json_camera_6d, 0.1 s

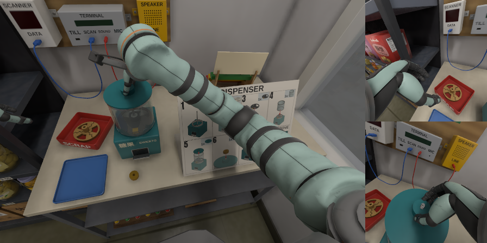R -158 -100 471, -46 57 68, 3 -76 65, 32, tips 12 16 104, 18 61 105, 4 60 105. L -381 -13 376, 22 17 96, 90 35 -27, 46, tips 13 -10 105, 18 -68 105, 3 -69 105. Base. Head -19 42. Camera 569, 4 -66 -75
{"right": {"position": [-0.158, -0.100, 0.471], "rotation": [-0.887, -0.320, -0.334, 0.028, -0.758, 0.652], "gripper": 0.032, "thumb": [0.012, 0.016, 0.104], "index": [0.018, 0.061, 0.105], "middle": [0.004, 0.060, 0.105]}, "left": {"position": [-0.381, -0.013, 0.376], "rotation": [0.377, -0.923, 0.073, 0.899, 0.346, -0.267], "gripper": 0.046, "thumb": [0.013, -0.010, 0.105], "index": [0.018, -0.068, 0.105], "middle": [0.003, -0.069, 0.105]}, "base": [0.000, 0.000, 0.000], "head": [-0.332, 0.733]}

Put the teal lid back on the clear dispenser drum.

{"right": {"position": [-0.158, -0.098, 0.474], "rotation": [-0.887, -0.319, -0.333, 0.028, -0.758, 0.652], "gripper": 0.017, "thumb": [0.014, 0.035, 0.099], "index": [0.017, 0.049, 0.102], "middle": [0.004, 0.053, 0.103]}, "left": {"position": [-0.381, -0.013, 0.376], "rotation": [0.377, -0.923, 0.073, 0.899, 0.346, -0.267], "gripper": 0.046, "thumb": [0.013, -0.010, 0.105], "index": [0.018, -0.068, 0.105], "middle": [0.003, -0.069, 0.105]}, "base": [0.000, 0.000, 0.000], "head": [-0.329, 0.733]}
